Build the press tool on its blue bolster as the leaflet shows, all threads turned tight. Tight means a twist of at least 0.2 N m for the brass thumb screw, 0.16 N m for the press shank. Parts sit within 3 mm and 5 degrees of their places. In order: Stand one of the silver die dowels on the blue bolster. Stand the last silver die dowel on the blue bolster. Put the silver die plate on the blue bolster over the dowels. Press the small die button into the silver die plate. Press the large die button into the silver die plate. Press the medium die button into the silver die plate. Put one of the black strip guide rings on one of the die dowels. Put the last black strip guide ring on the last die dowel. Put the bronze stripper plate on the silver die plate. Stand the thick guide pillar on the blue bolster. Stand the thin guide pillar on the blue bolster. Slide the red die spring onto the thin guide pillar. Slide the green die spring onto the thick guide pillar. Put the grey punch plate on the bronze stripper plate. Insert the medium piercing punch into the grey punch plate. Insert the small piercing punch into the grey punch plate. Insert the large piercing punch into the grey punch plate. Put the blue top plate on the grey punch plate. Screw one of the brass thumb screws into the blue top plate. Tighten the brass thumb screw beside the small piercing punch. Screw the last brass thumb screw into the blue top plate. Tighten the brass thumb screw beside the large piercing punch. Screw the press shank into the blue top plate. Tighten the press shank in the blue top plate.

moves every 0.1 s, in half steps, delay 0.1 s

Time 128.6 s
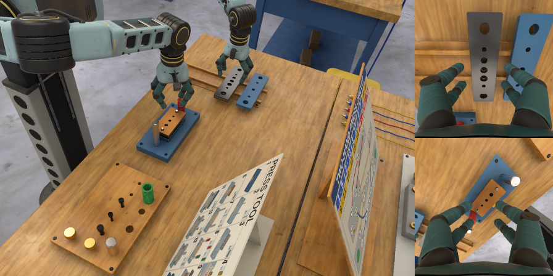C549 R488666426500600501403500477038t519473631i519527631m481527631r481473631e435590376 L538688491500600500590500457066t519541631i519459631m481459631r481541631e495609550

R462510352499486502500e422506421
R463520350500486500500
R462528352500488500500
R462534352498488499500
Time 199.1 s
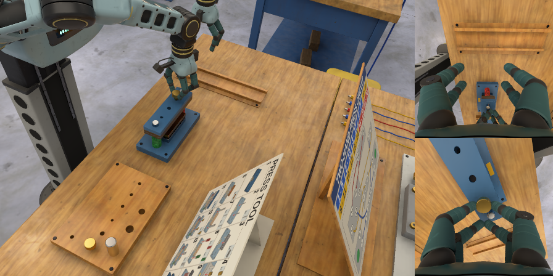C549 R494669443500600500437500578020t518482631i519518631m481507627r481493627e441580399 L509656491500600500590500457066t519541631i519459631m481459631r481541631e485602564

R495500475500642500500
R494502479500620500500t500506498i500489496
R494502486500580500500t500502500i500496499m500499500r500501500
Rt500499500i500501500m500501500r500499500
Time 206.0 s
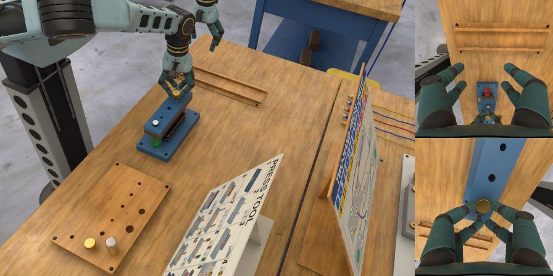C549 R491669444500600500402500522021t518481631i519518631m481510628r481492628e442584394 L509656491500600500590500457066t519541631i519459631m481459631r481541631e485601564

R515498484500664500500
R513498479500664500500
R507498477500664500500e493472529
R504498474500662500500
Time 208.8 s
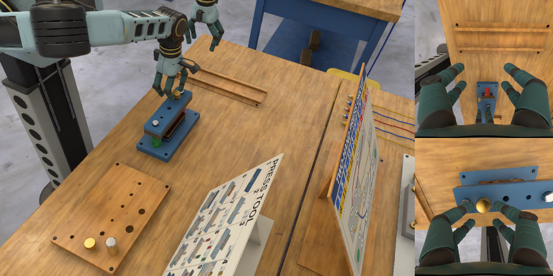C549 R486669442500600500461500408032t518476631i519524631m481524631r481475631e440589386 L509656491500600500590500457066t519541631i519459631m481459631r481541631e485602564

R498500474500336500500e493522475
R504500474500334500500e496522480
R510500476500334500500e498524485
R515498479500334500500
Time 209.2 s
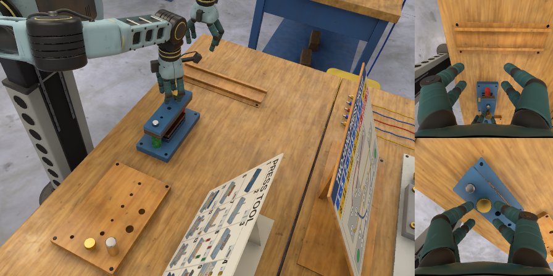C549 R486669438500600500536500407032t518476631i519524631m481524631r481475631e439593381 L509656491500600500590500457066t519541631i519459631m481459631r481541631e485602564

R518500483500336500500
R518500489500336500500
R521500494501336498500
R521500500501338498500
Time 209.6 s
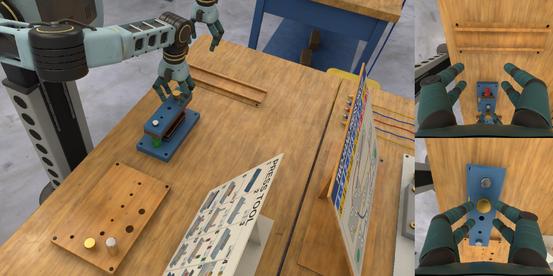C549 R489669435500600500598500479032t518476631i519524631m481524631r481475631e439597380 L509656491500600500590500457066t519541631i519459631m481459631r481541631e485602564

R520498502501354498500e511518512
R515498505498378499500e509508513
R509498505500418500500
hold
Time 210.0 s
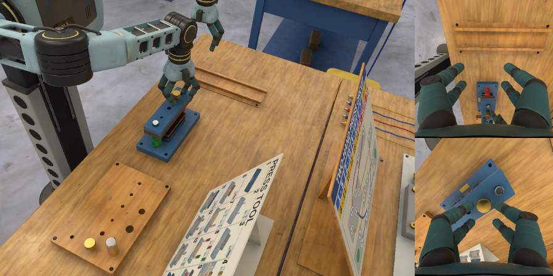C549 R493669436500600500586500551032t518476631i519524631m481524631r481475631e441600381 L509656491500600500590500457066t519541631i519459631m481459631r481541631e485602564

hold
hold
hold
hold
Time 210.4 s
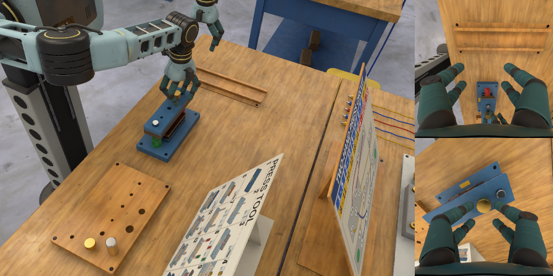C549 R493669436500600500578500562032t518476631i519524631m481524631r481475631e441600382 L509656491500600500590500457066t519541631i519459631m481459631r481541631e485602564

Rt501505500i500495500m500495500r500505500
Rt501510500
R499500497t500504500i500495500m500495500r500505500
Rt500499500i500495500m500495500r500505500
Ri500499500m500495500r500505500
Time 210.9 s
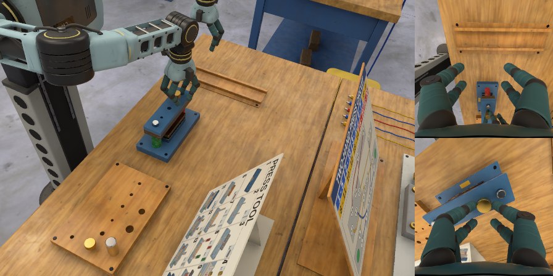C549 R493669436500600500578500562024t519481631i519521631m481519631r481480631e441600382 L509656491500600500590500457066t519541631i519459631m481459631r481541631e485602564

R496500499500504500500t500503499i500497499m500497499r500503499
R493500496500528500500t500507498i500492497m500494497r500506497
R487498494501560498500t500508498i500491497m500494497r500506497
R481498494499600497500
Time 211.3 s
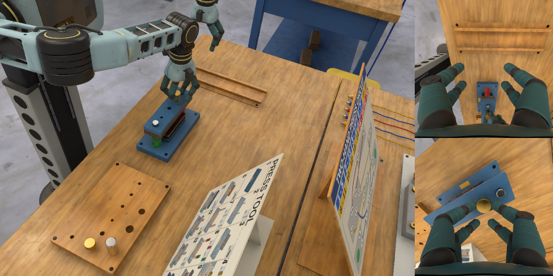C549 R493669436500600500582500557022t519481631i519519631m481514630r481486630e441600382 L509656491500600500590500457066t519541631i519459631m481459631r481541631e485602564

R476498495500632500500
R473498498500650500500t500505499m500499500r500501500
R472498502500660500500e491476495
R473498506500664500500e495474503
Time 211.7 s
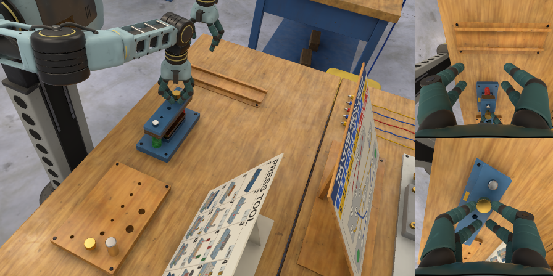C549 R490669435500600500600500493021t518482631i519519631m481511628r481489628e440599380 L509656491500600500590500457066t519541631i519459631m481459631r481541631e485602564

R475498513500664500500e498474508
R478498516502666501500e500474513
R483500520500666500500e504480516
R487500521500666500500e506476523
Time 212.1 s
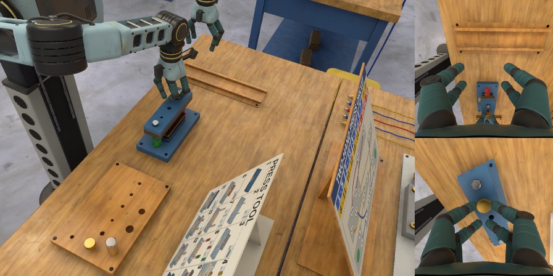C549 R487669437500600500559500419021t518482631i519519631m481510629r481489628e439594381 L509656491500600500590500457066t519541631i519459631m481459631r481541631e485602564

R492500525500664500500
R499498525501664498500
R504498522501666498500
R510498522500666500500
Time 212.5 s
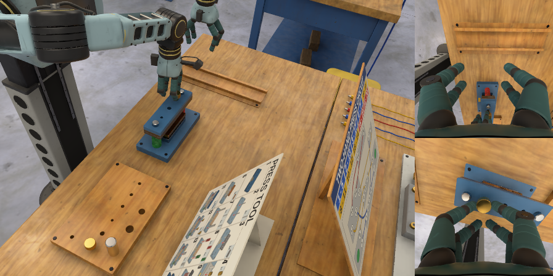C549 R486669441500600500486500401021t518482631i519519631m481510629r481489628e440591384 L509656491500600500590500457066t519541631i519459631m481459631r481541631e485602564

R513500519500666500500
R517500514500666500500e509480538
R520500508501664498500e507478538
R522498503501664498500e505478537
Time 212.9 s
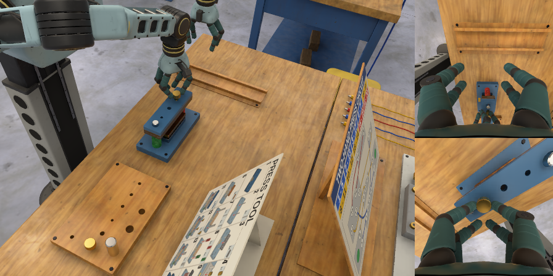C549 R489669444500600500409500458021t518481631i519519631m481510629r481489628e441588389 L509656491500600500590500457066t519541631i519459631m481459631r481541631e485602564

R521498498501664498500e504478535
R521498492500666500500
R521498488500666500500
R516500482500666500500
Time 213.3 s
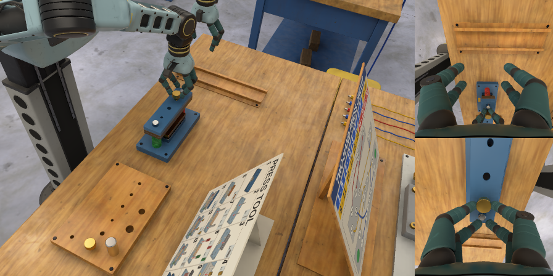C549 R492669444500600500410500543021t518481631i519519631m481510629r481489628e442584394 L509656491500600500590500457066t519541631i519459631m481459631r481541631e485602564

R513498479500664500500
R507498477500664500500
R503498476500662500500
R499498477500646500500
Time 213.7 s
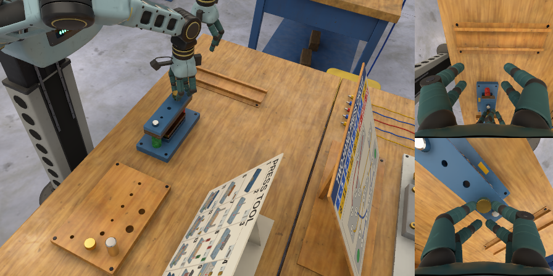C549 R495669441500600500475500597021t518481631i519519631m481510629r481489628e441581398 L509656491500600500590500457066t519541631i519459631m481459631r481541631e485602564

R496498480501622498500t500504499i500494498
R494498486499580497500t500502500i500498500
R496498492500544500500t500499500i500501500m500501500r500499500
R497500497500518500500t500497500i500503500m500503500r500497500
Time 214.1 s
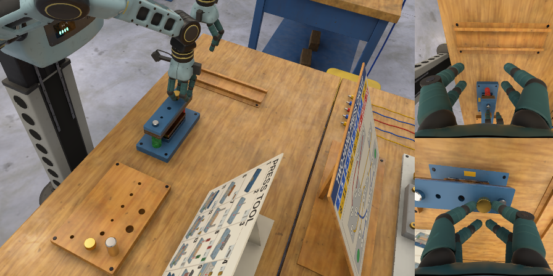C549 R495669438500600500536500593022t518481631i519520631m481510629r481489628e439577400 L509656491500600500590500457066t519541631i519459631m481459631r481541631e485602564

R498500499500502500500t500495499i500505499m500506500r500494500
R497500501500474500500t500494500i500506500m500510502r500490502
R498498508500440500500t500497500i500503500m500510502r500490502
R498498514500400500500m500508502
